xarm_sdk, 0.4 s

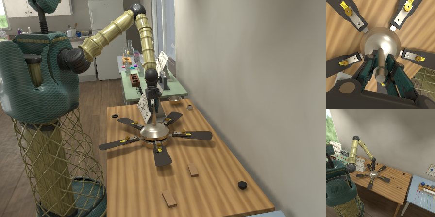R 239 -653 1001, 0 0 -100, -79 62 0, 23. Base. Camera -1208 -1509 1708, 81 44 -39, 46 -89 -4
arm.set_servo_cartesian([238.9, -652.9, 1000.9, -180.0, -0.3, -128.0])
arm.set_gripper_position(171)
base.move(0.0, 0.0, 0.0)

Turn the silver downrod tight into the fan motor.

arm.set_servo_cartesian([238.4, -653.3, 1000.8, -180.0, -0.3, -100.7])
arm.set_gripper_position(256)
